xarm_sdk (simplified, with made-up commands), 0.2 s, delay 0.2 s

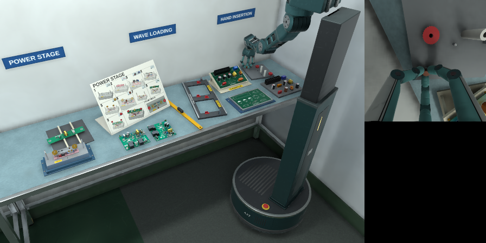R 531 -333 31, 0 0 -100, -45 89 0, 11, tips 0 -12 152, 13 7 152, -13 7 152. Base. Camera -585 1440 1145, 56 -55 -62, -71 -71 -1
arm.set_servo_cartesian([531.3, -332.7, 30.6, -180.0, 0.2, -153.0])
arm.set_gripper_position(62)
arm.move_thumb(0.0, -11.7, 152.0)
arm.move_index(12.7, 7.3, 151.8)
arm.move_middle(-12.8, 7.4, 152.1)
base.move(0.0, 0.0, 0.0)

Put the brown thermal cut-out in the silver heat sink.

arm.set_servo_cartesian([527.3, -333.1, 45.8, -180.0, 0.2, -154.3])
arm.set_gripper_position(0)
arm.move_thumb(0.0, -8.8, 151.0)
arm.move_index(9.8, 5.4, 150.5)
arm.move_middle(-8.7, 4.9, 150.4)
base.move(0.1, 0.0, 0.0)
